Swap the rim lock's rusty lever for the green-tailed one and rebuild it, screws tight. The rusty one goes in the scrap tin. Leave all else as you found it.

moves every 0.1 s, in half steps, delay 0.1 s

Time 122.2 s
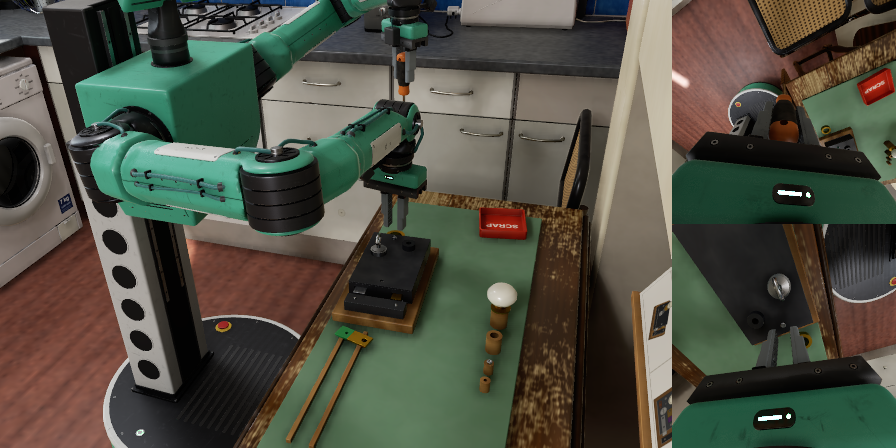C531 R524660508500600500414499552019e480595427 L536616602500600500555500417031e501588684

R498524499e503510502
R498520499
R498512499
R498506499
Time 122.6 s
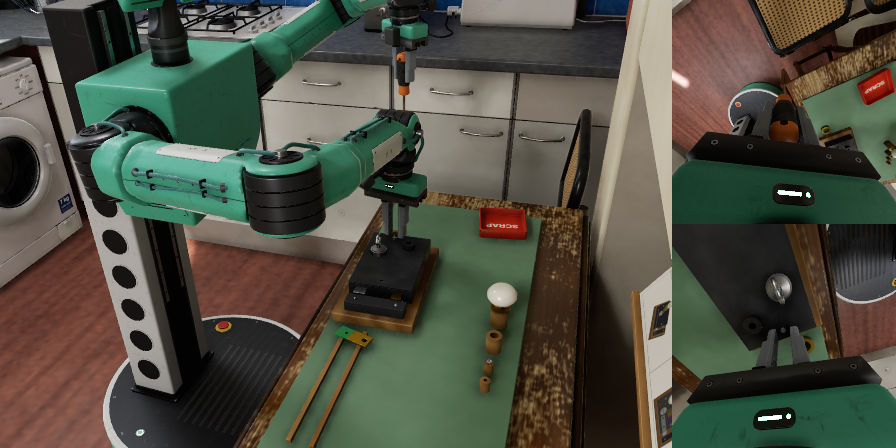C531 R525665509500600500414499552019e481596428 L536616602500600500555500417031e501588684

hold
hold
hold
R496498500
hold
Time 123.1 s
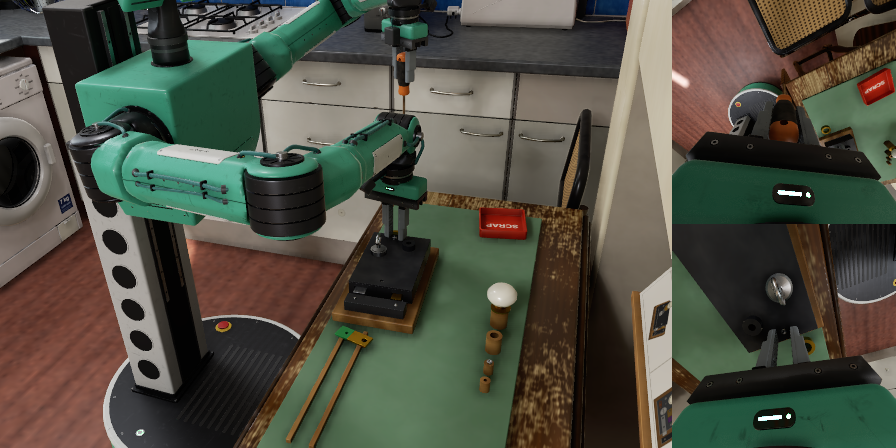C531 R525666509500600500414499552019e481597428 L536616602500600500555500417031e501588684

R497498498
R497498498498500499481
hold
hold
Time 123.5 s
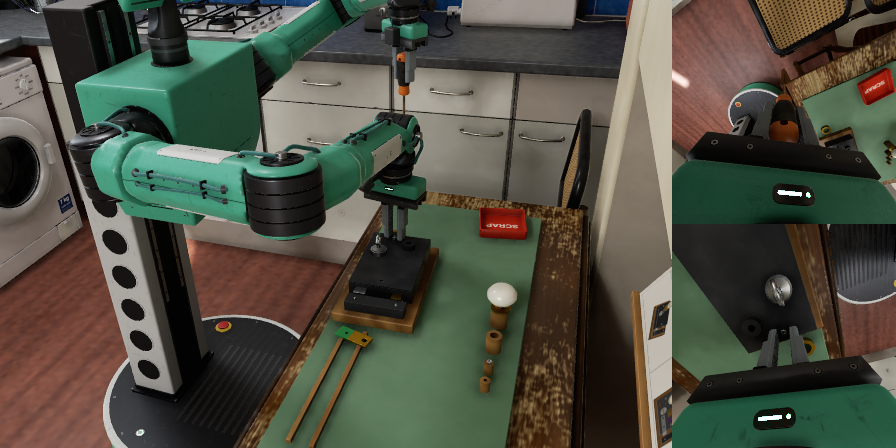C531 R524666508500600500414500552008e481597427 L536616602500600500555500417031e501588684

hold
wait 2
R498498499500490500500
R497498501500474500500
R497496501500464500500
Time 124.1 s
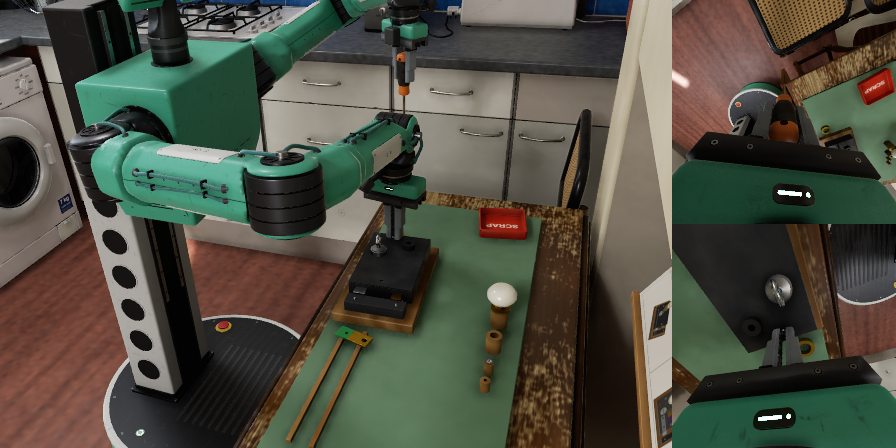C531 R524666508500600499412500547007e481597428 L536616602500600500555500417031e501588684

R496496500500462500500
R496494500501462498500
R496490500501460498500
R497490501500468500500
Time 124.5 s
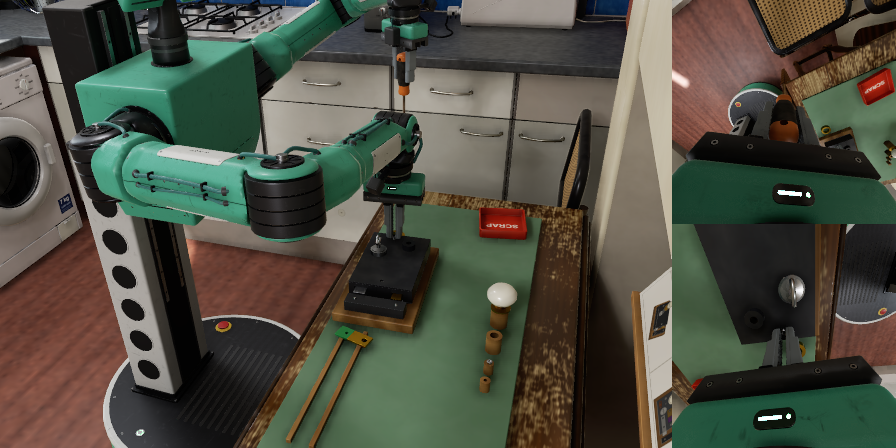C531 R524665509500600500403500524007e481597427 L536616602500600500555500417031e501588684

R498494499
hold
hold
hold
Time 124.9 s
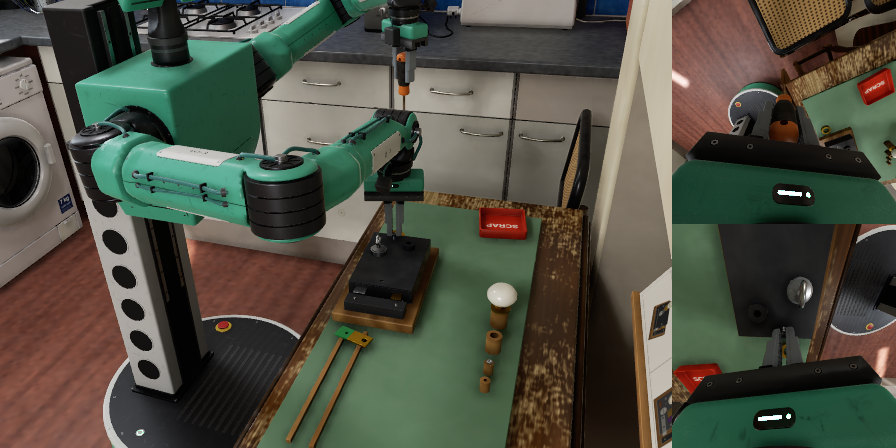C531 R524664509500600500401500510007e481597427 L536616602500600500555500417031e501588684

R498490499
R498480496e497486498
R502470482e491480492
R508466465
R515476439
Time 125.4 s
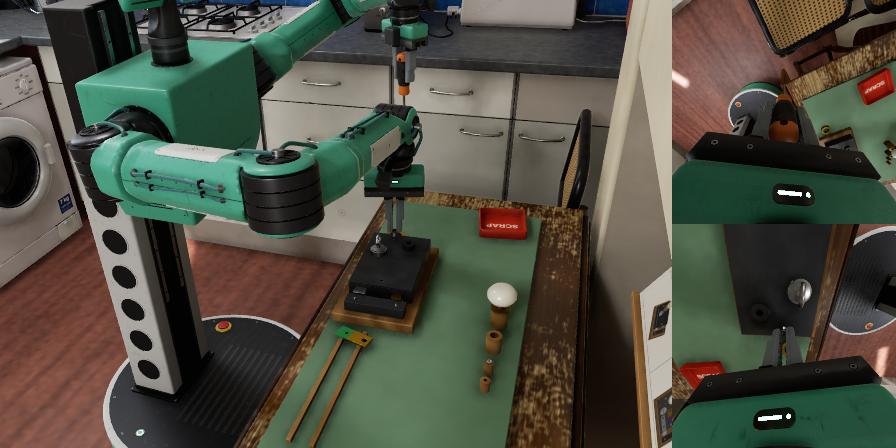C531 R524661507500600500401500510007e480595426 L536616602500600500555500417031e501588684

R523488415
R529496402
R529496398e460504458
R529498398e459502460
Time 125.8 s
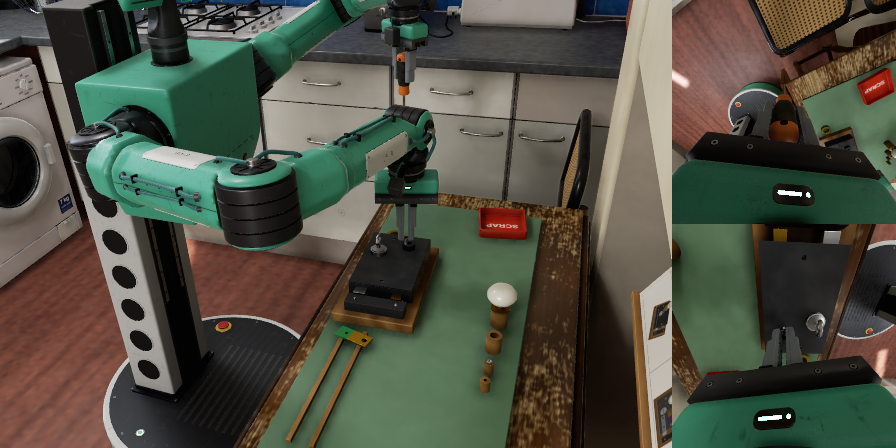C531 R529658491500600500401500510007e472595418 L536616601500600500555500417031e501588684

R528498399e463508465
R528498399e465508469
R529498398e469508474
R529498398e475506480
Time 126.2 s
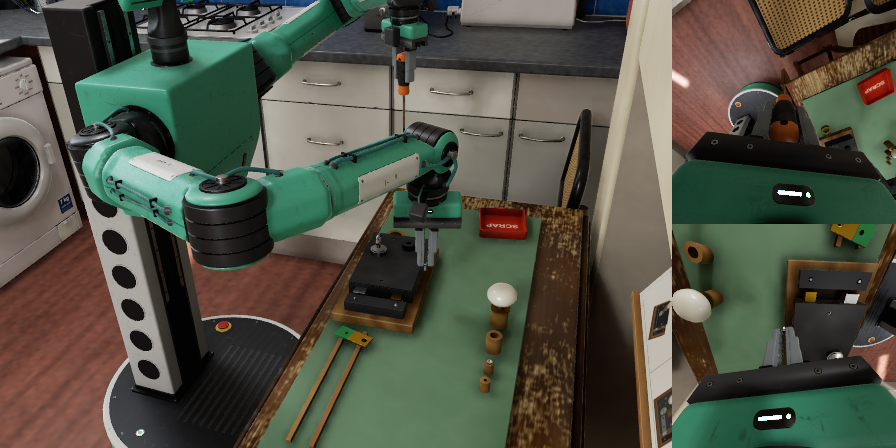C531 R536658469500600500401500510007e464596410 L536616602500600500555500417031e501588684

R528498399e477504483
R528498399
R529496398
R528498399
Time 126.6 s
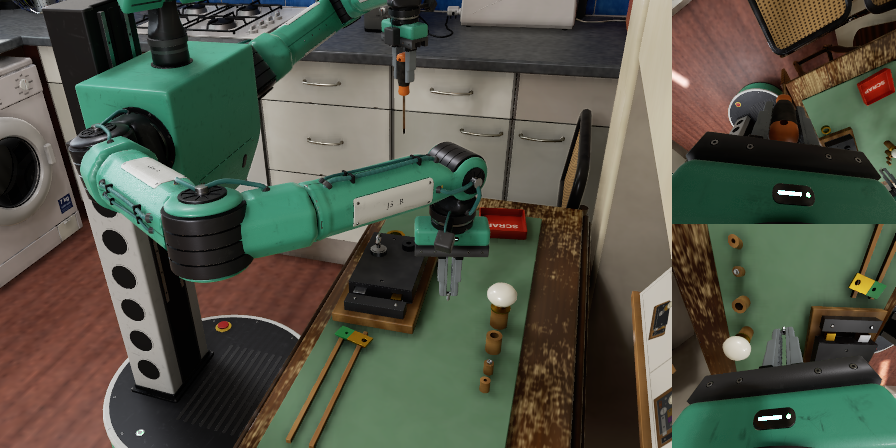C531 R542657447500600500401500510007e459597406 L536616602500600500555500417031e501589684

R530500401
R527506408e502506501
R524514418e505510503
R515534443498498499500e511518505
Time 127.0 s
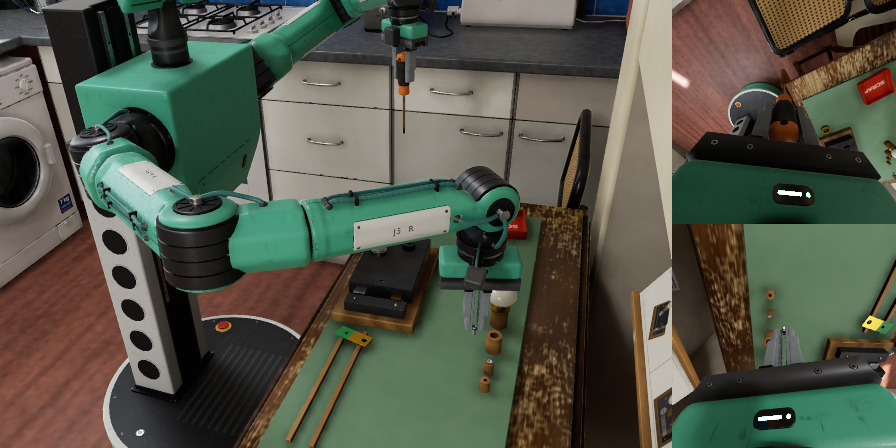C531 R548658426500600500401500510007e458599405 L536616601500600500555500417031e501588684

R507552471e511524505
R503548488
R499532497
R499514502
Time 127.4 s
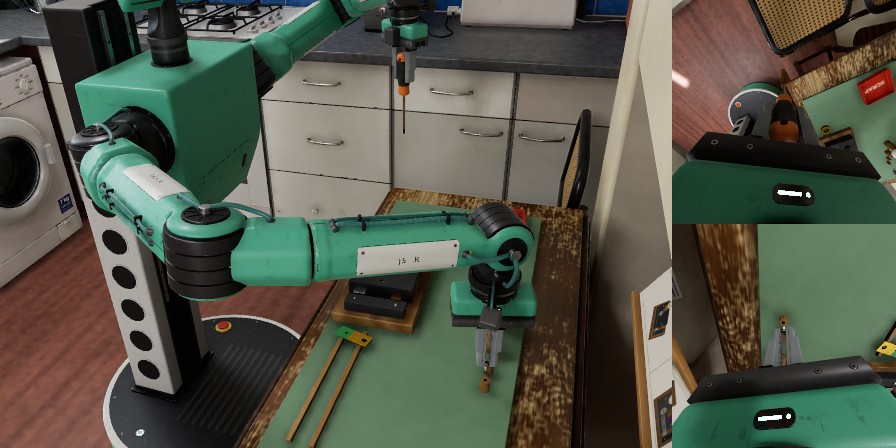C531 R551667418500600499400500509007e459603405 L536616601500600500555500417031e501588684

hold
hold
hold
R497500501
R497502501503502499500
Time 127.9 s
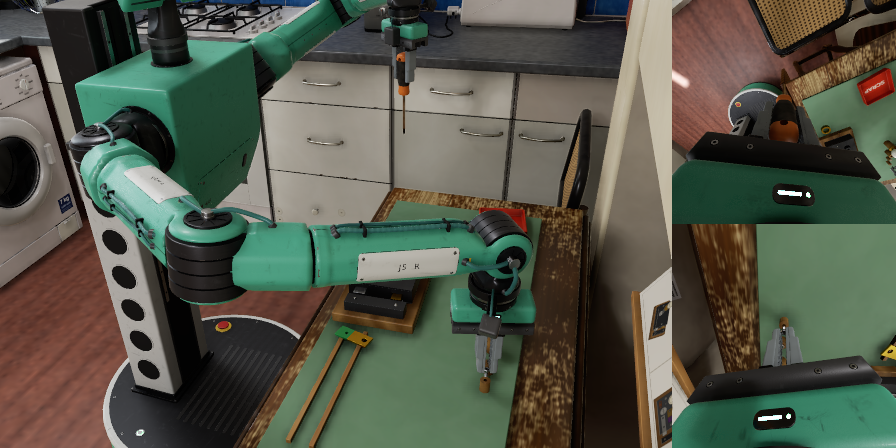C531 R551669418500600499400500509007e459604405 L536616601500600500555500417031e501588684

R497506501
R497508501
R497508501
R498506499
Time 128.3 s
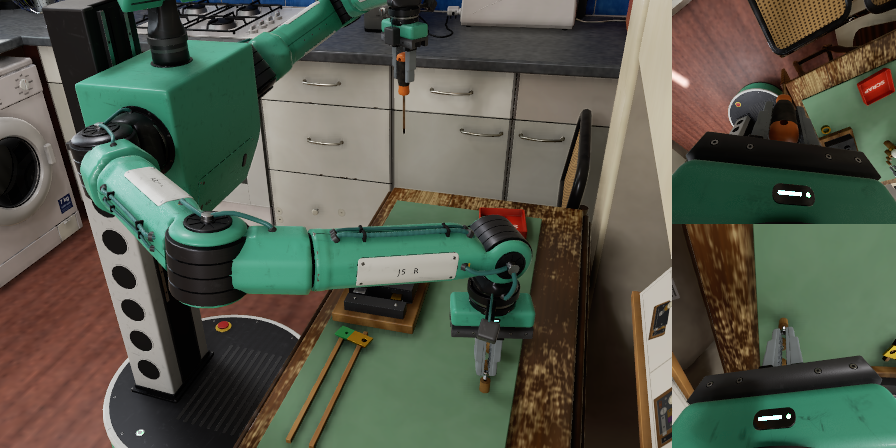C531 R551671418500600501401500510007e458605405 L536616601500600500555500417031e501588684

R498508499
R497508501
R497508501
R498508499
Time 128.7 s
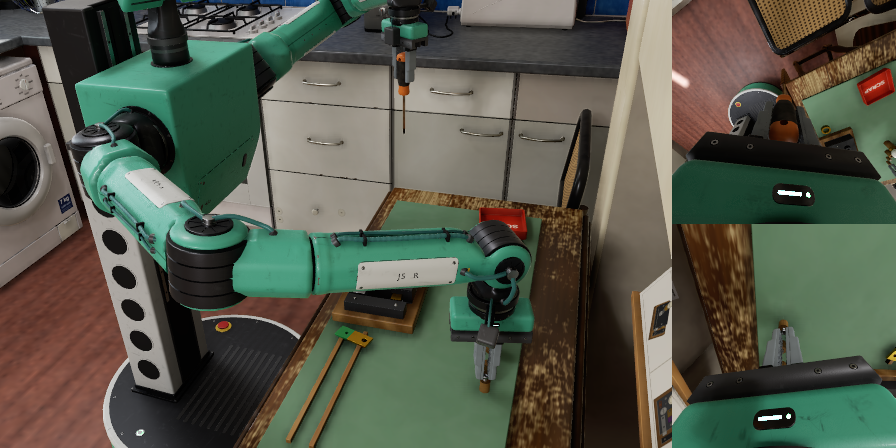C531 R551673418500600501401500510007e459606405 L536616601500600500555500417031e501588684

R498508499
R497506501
R497506501
hold
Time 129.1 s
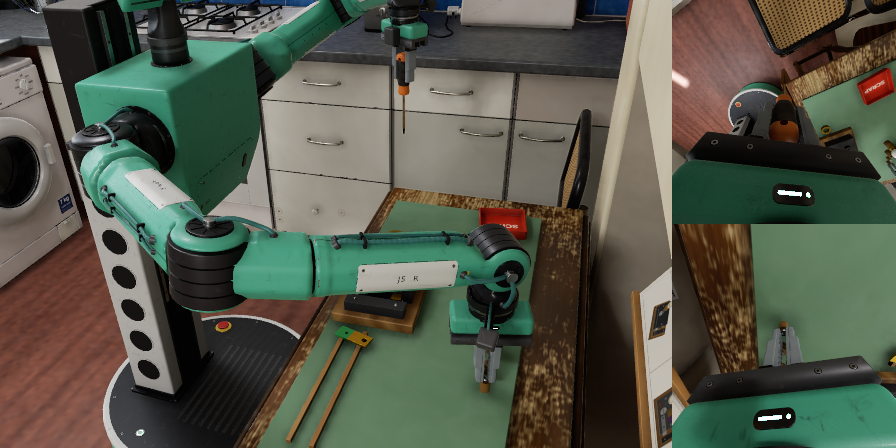C531 R551674418501600500401501510007e459607405 L536616602500600500555500417031e501588684

hold
R498500499500500500500
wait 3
R497498501
hold
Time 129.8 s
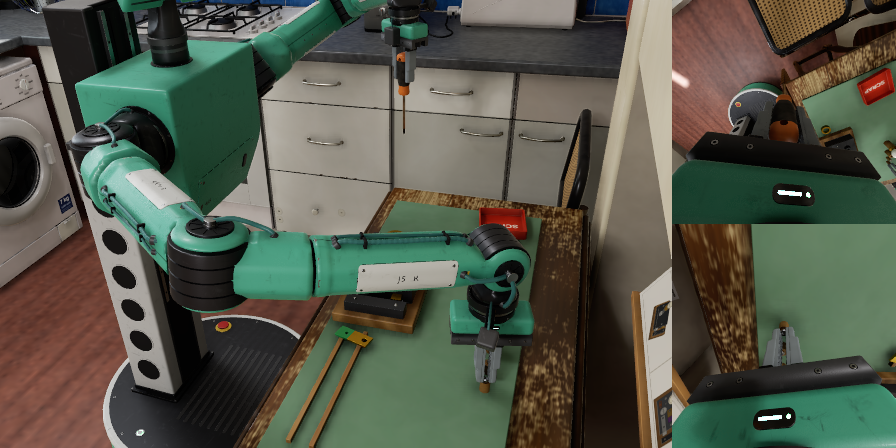C531 R551674418501600500401501510007e459607405 L536616601500600500555500417031e501588684

hold
R498498499
R498498499500500500512
R497500501
R497504501
hold
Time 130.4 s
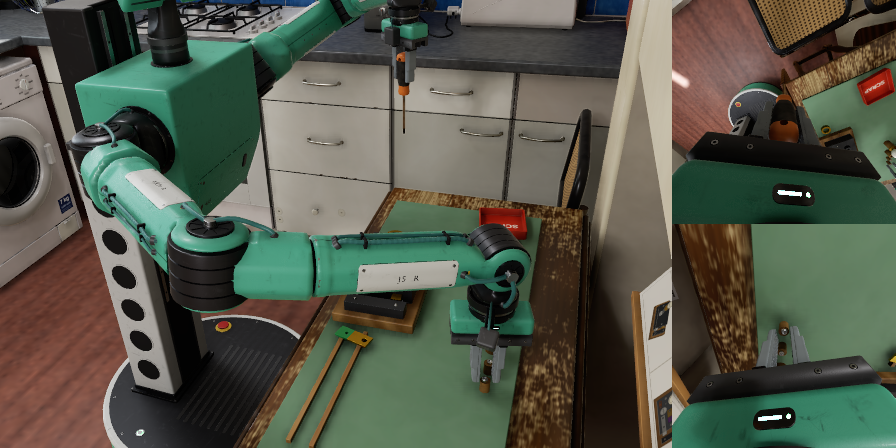C531 R551674418500600500401500510019e459607405 L536616601500600500555500417031e501588684

hold
R497490501
R497476501
R497456505502498501500
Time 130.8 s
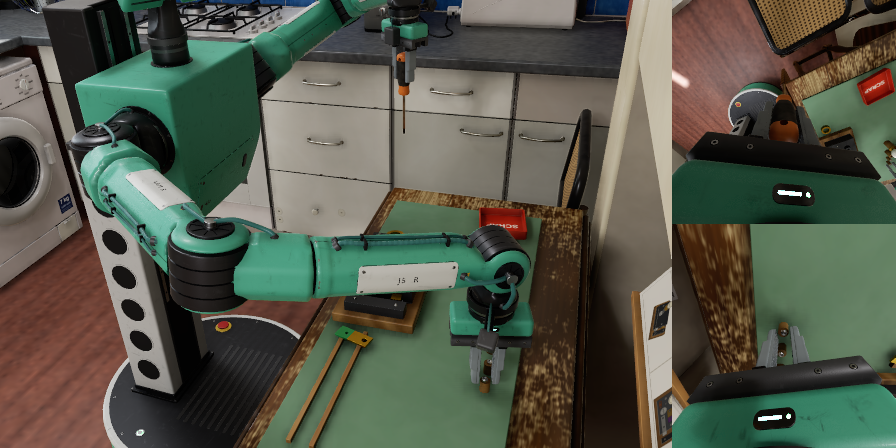C531 R551674418500600500401500510019e458606405 L536616601500600500555500417031e501588684

R496438514502494501500
R488438537500488500500
R480458565498478499500e499474502
R474478585500470500500
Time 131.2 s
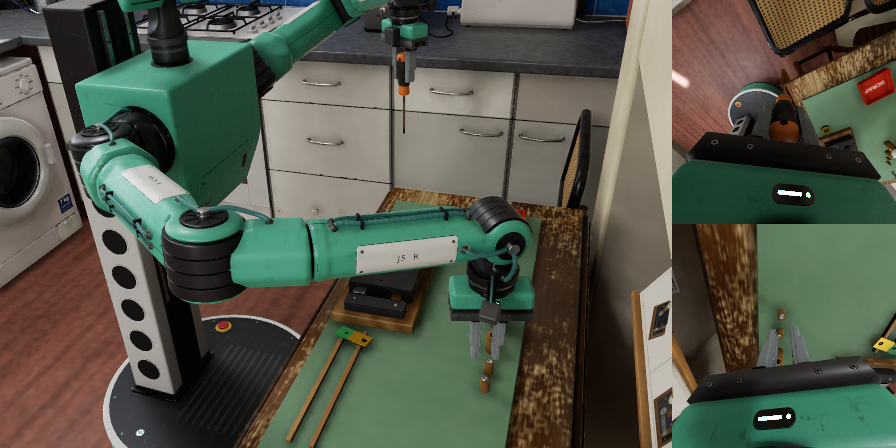C531 R550663422500600501400500506019e458603405 L536616601500600500555500417031e501588684

R474486597500466500519
R472490601500466500500
R471494602500466500500
R470494604502464501500e523496517
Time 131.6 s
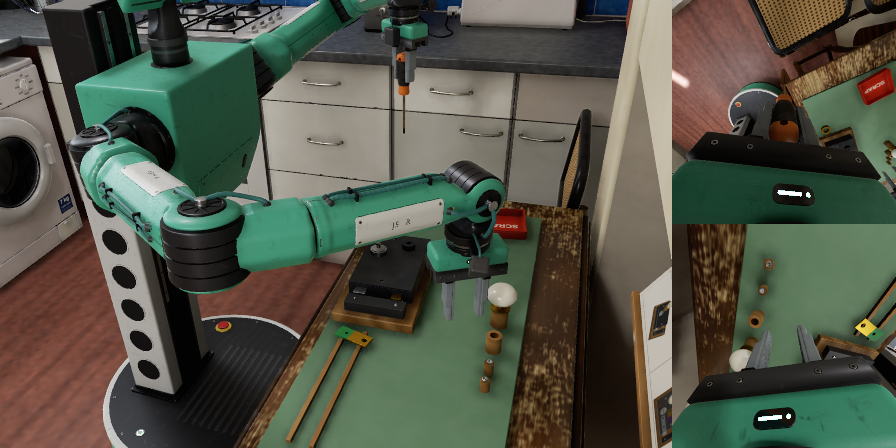C531 R544660444500600500402500479038e460600406 L536616601500600500555500417031e501588684

R470492604502464501500e527490522
R471492602500464500500
R471494602500464500500
R471494602502464501500
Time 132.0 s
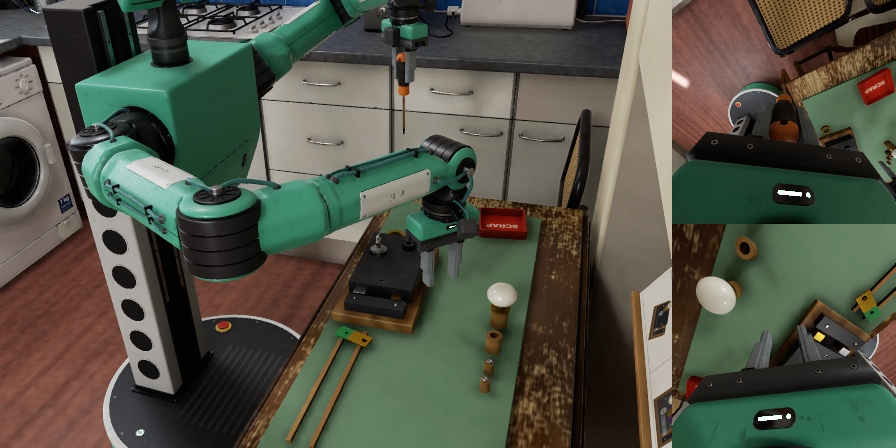C531 R538659467500600500411500454038e466598411 L536616602500600500555500417031e501588684

R471494602502466501500e539494536
R471494598500466500500
R472492596500466500500
R477494578502472501500
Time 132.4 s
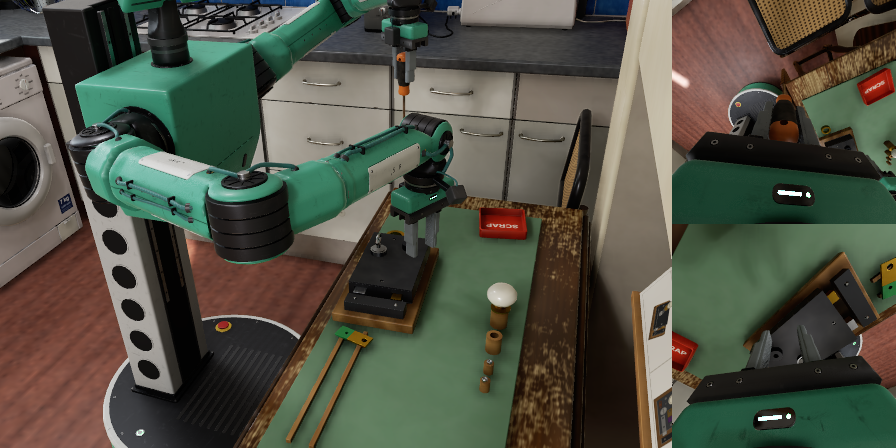C531 R534658486500600500424500435038e472597417 L536616602500600500555500417031e501588684

R484496551502482501500
R490498527
R494498510
hold
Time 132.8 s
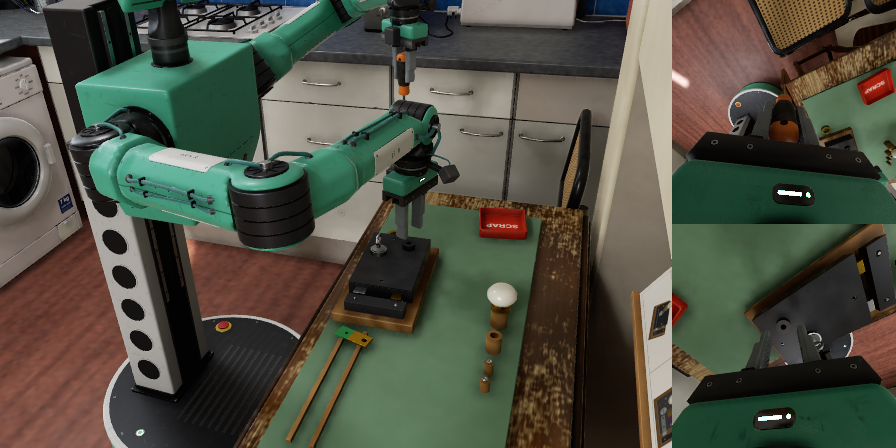C531 R530657499499600500434499425038e477597423 L536616602500600500555500417031e501588684

hold
R499500497501498498500
R499508497
R499518497
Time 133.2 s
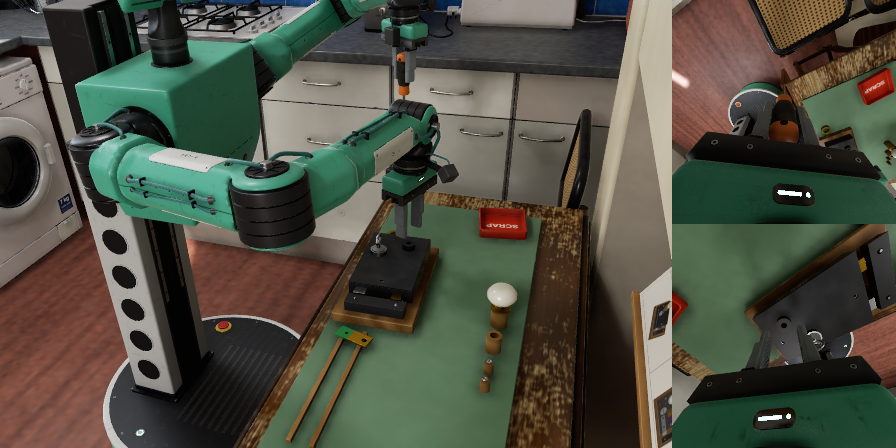C531 R530657499499600501435500424038e477597423 L536616602500600500555500417031e501588684

R499530497e503510502
R498538499
R498534499499500497500
R498524499
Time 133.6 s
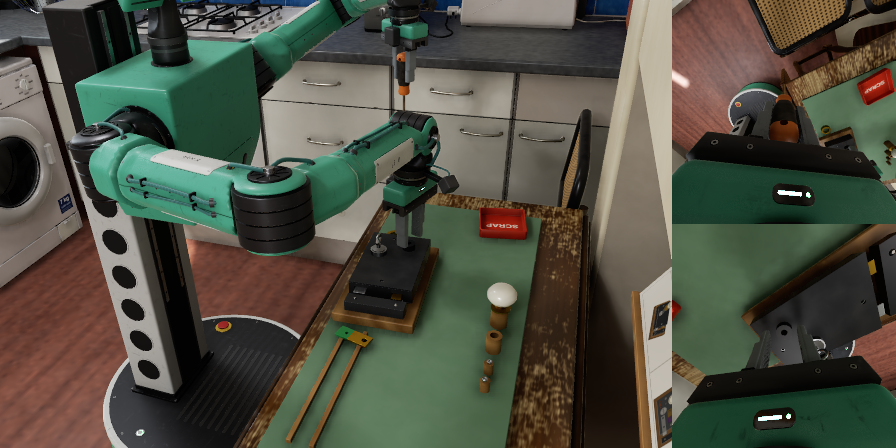C531 R530663499499600501435500424038e477600423 L536616602500600500555500417031e501588684

R497510498
hold
hold
R498498499500500500462
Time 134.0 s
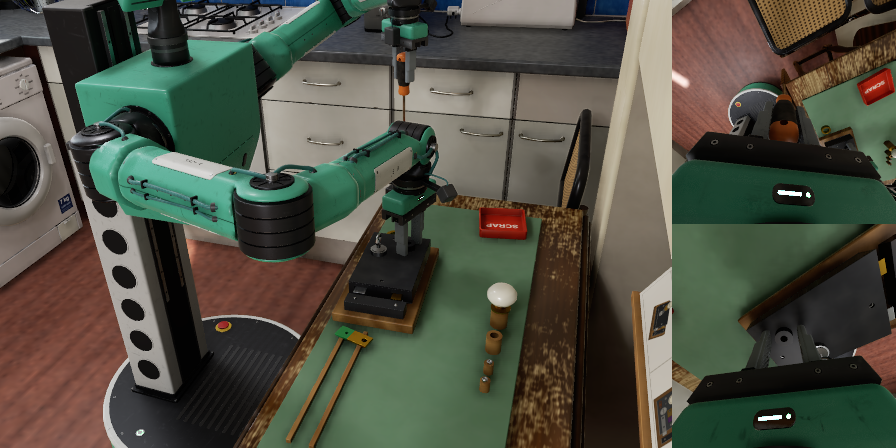C531 R530667499500600500435501424038e477601422 L536616602500600500555500417031e501588684

hold
hold
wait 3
R498490499
R498480499
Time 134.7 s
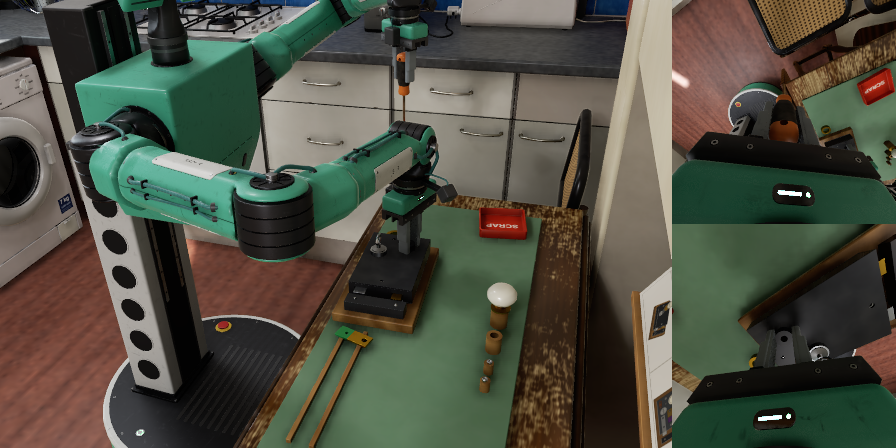C531 R530667499500600500435500424023e477601422 L536616602500600500555500417031e501588684

R498460499
R503446499
R522446502
R546460506499500502500
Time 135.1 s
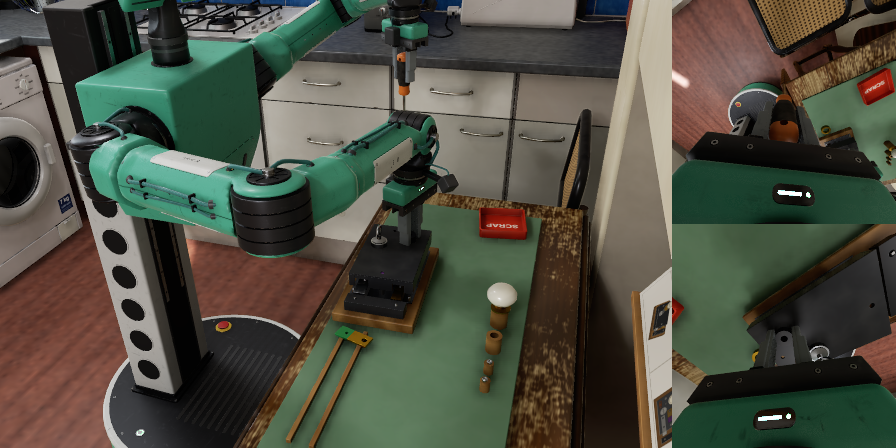C531 R531660498501600501435501424023e477599422 L536616601500600500555500417031e501588684

R570480509e533494545
R588496511e540502556
R595502511e545508567
R598502510499502502500e546510574
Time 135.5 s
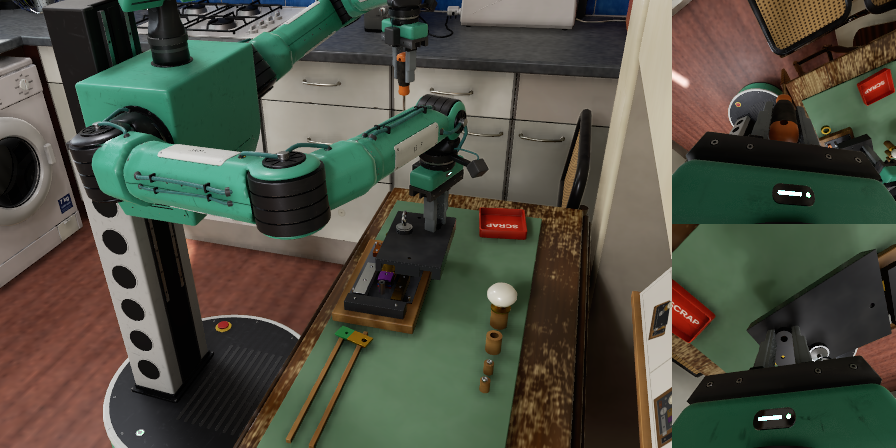C531 R545656500500600501435501424023e483597431 L536616602500600500555500417031e501588684

R593504509e543510577
R582512509e538516574
R558526506e529522559
R532540501e519530538
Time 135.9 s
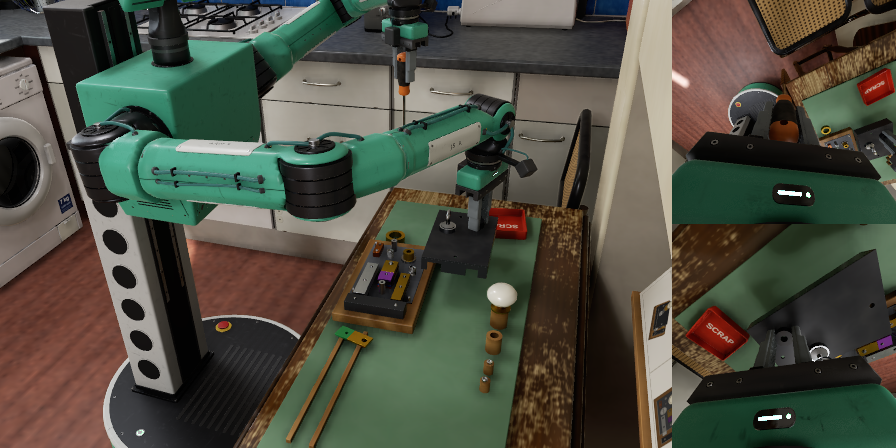C531 R567659503499600501435500424023e493601448 L536616602500600500555500417031e501588684

R513548499e510532521
R500550500e508528514
R496538500
R496522500
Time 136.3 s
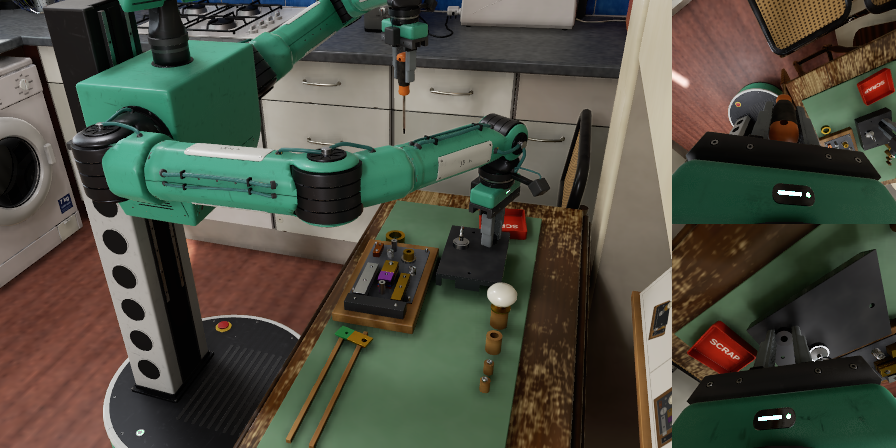C531 R570670503500600501434501424023e494607450 L536616601500600500555500417031e501589684

R497504498
R497502498499500502517
hold
hold
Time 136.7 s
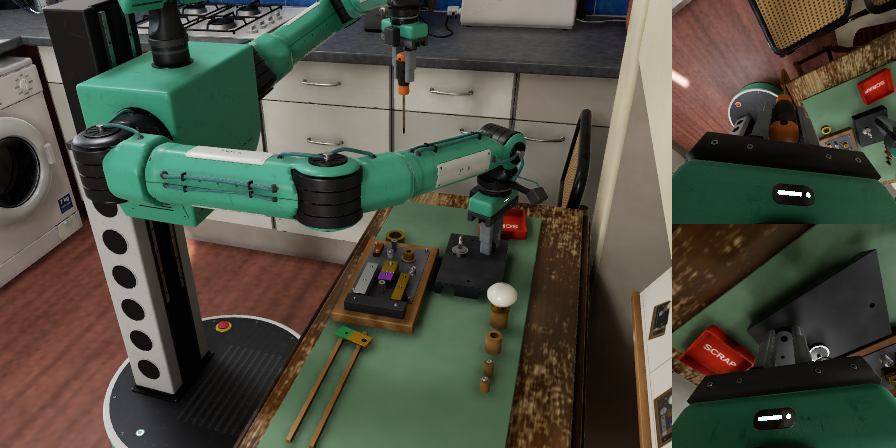C531 R570672503500600500435500424038e494607450 L536616602500600500555500417031e501589684

hold
hold
hold
R497488498
R497474498
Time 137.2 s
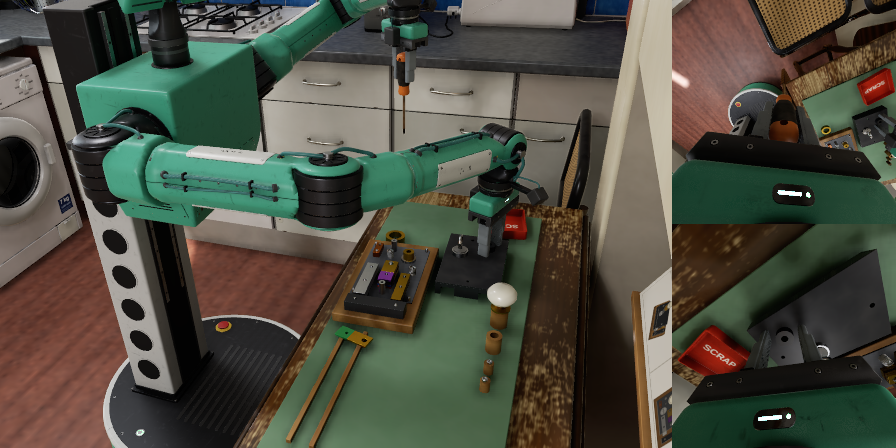C531 R570672503499600500435500424040e494607450 L536616602500600500555500417031e501589684

R494450498500502500500
R486436496500508500500
R468442491500520500500e489464476
R451462488500532500500
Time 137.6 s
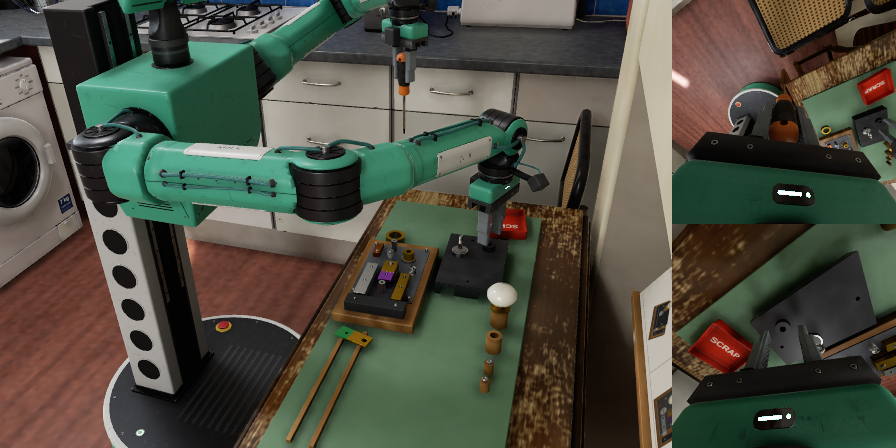C531 R569662502499600500431500427040e492601447 L536616602500600500555500417031e501588684

R435480483500542500500
R425492481500550500493
R422498481500554500500
R422498481500554500500e467488448
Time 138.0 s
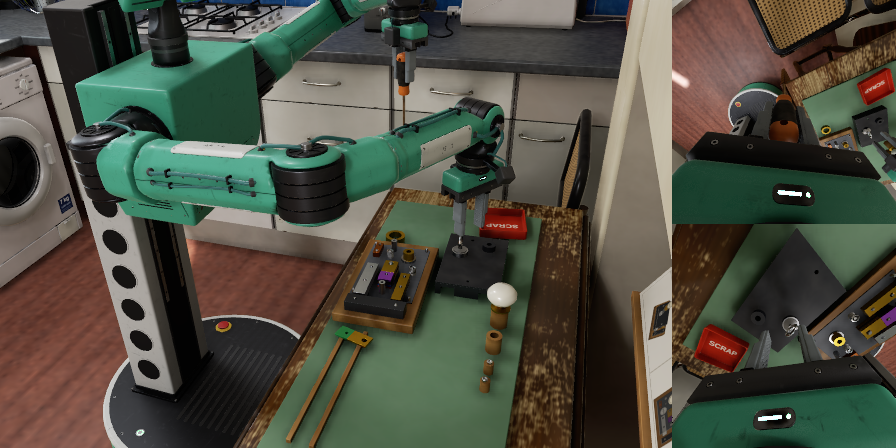C531 R555658499500600500412500453033e486598434 L536616601500600500555500417031e501588684

R422498481500554500500
R420498480501554503500
R420500480501554503500
R422498481500554500500
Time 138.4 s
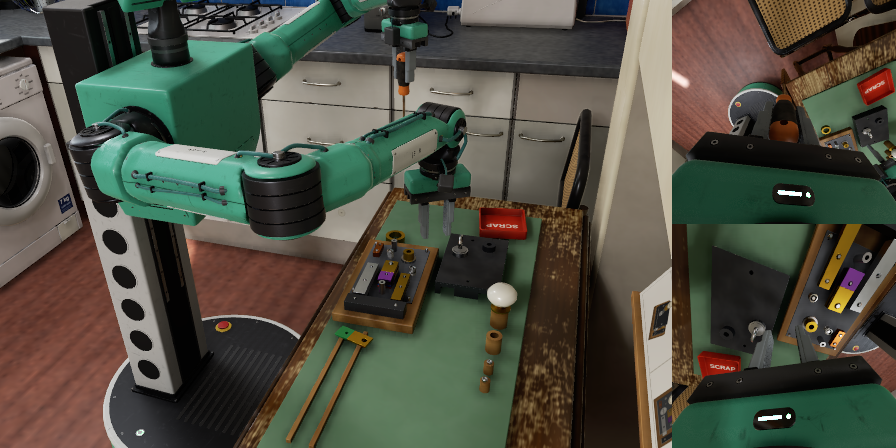C531 R540658496500600500401500487033e479596426 L536616602500600500555500417031e501588684

R426500482500550500500e464490460
R436502485502544501500e468488468
R454502490501532503500e480494480
R471504493499520502500e490504489
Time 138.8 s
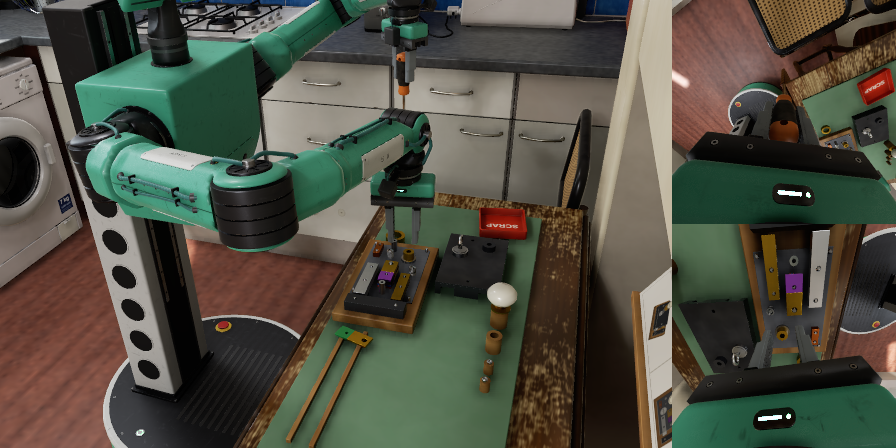C531 R525659493500600500403500523033e471594417 L536616602500600500555500417031e501588684

R486502496e496504495
hold
hold
hold
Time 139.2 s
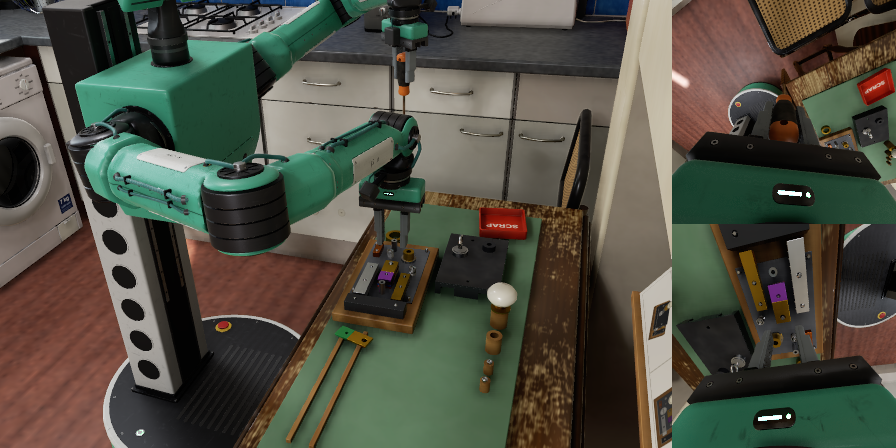C531 R522659492500600500405500532033e470594415 L536616602500600500555500417031e501588684

R498508499
R498520499
R498536499
R499546502503498499500
R497540501
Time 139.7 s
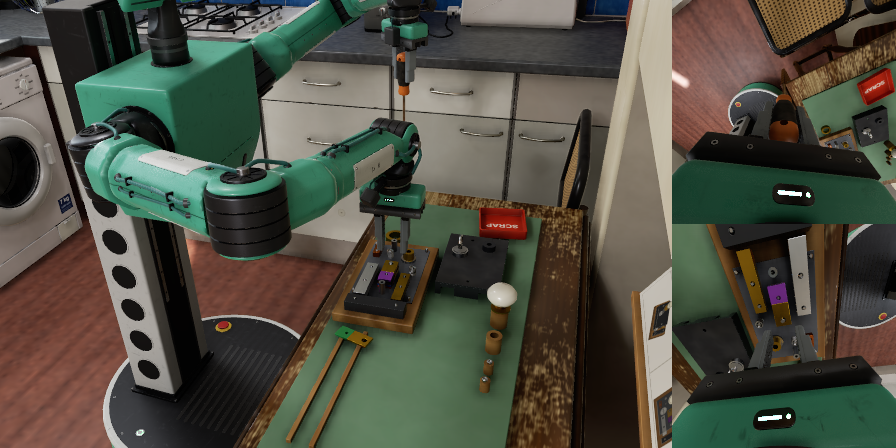C531 R522665492499600500405499532033e470598415 L536616602500600500555500417031e501588684

R497526498500500500500
R498510499
hold
hold
